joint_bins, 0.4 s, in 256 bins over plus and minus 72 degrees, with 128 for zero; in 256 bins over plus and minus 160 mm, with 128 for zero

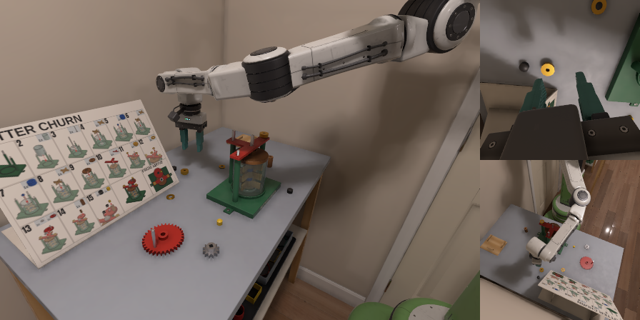R joints -49 71 90 59 -75 -81 60, 898 146 111, -1 -1 -100, -95 -32 1, 45. Torso joints 579. Base. Camera 359 724 472, 45 -76 -46, -84 -53 6

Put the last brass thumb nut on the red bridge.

137 122 125 103 130 137 125 122 128 128 128 128
